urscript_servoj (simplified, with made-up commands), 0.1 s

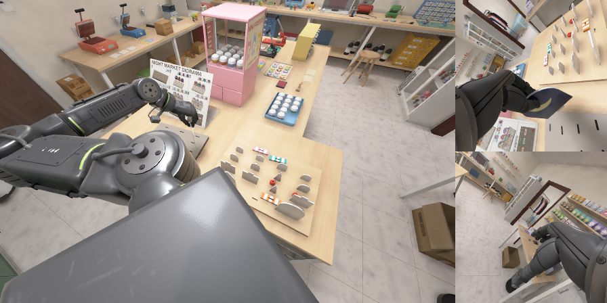R joints 11 103 15 123 78 -57 44, 479 -350 1312, 39 0 -92, 92 0 39, 81, tips 13 -10 103, 18 89 104, 3 90 105, -11 90 102, -24 88 86. L joints 99 142 -102 122 103 -53 -50, 214 525 1045, 9 13 -99, -94 33 -4, 0, tips 14 -32 105, 21 -45 106, 6 -44 106, -8 -35 50, -18 -34 45. Torso joints 812. Base. Head 57 54. Camera 90 62 1474, 32 50 -80, 84 -55 0
right: servoj([0.1953, 1.7951, 0.2699, 2.1441, 1.3603, -1.0005, 0.7614])
right: rq_move(0)
right: set_thumb([0.013, -0.010, 0.103])
right: set_index([0.018, 0.089, 0.104])
right: set_middle([0.003, 0.090, 0.105])
right: set_ring([-0.011, 0.090, 0.102])
right: set_little([-0.024, 0.088, 0.086])
left: servoj([1.7216, 2.4866, -1.7797, 2.1247, 1.7942, -0.9336, -0.8697])
left: rq_move(255)
left: set_thumb([0.014, -0.032, 0.105])
left: set_index([0.021, -0.045, 0.106])
left: set_middle([0.006, -0.044, 0.106])
left: set_ring([-0.008, -0.035, 0.050])
left: set_little([-0.018, -0.034, 0.045])
set_torso([0.812])
set_base([0.000, 0.000, 0.0000])
set_head([0.9939, 0.9346])

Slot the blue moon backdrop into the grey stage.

right: servoj([0.1942, 1.7968, 0.2707, 2.1438, 1.3606, -0.9998, 0.7621])
left: servoj([1.7130, 2.4792, -1.8039, 1.9430, 1.6690, -0.8067, -0.6592])
left: set_thumb([0.016, -0.043, 0.102])
left: set_index([0.019, -0.039, 0.104])
left: set_middle([0.005, -0.040, 0.103])
set_base([0.000, 0.000, -0.0001])
set_head([0.9912, 0.9345])
